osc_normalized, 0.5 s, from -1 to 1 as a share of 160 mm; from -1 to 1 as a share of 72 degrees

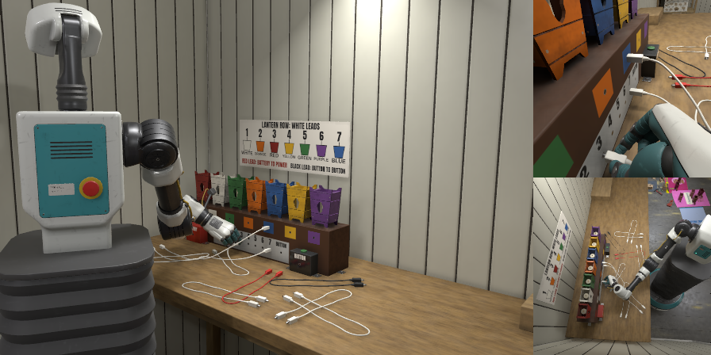R 495 -505 44, 31 -56 -77, -87 -49 0, 0, tips 15 38 124, 16 59 125, 7 45 63, -10 43 56, -22 42 51. Base. Camera -1156 -86 530, 94 -31 -14, -31 -95 0

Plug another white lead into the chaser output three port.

[0.022, -0.032, 0.004, 0.000, 0.000, 0.000, 1.00, 0.009, -0.006, -0.002, 0.000, 0.000, 0.000, 0.000, 0.000, 0.000, 0.000, 0.000, 0.000, 0.000, 0.000, 0.000, -0.002, 0.001, 0.000]
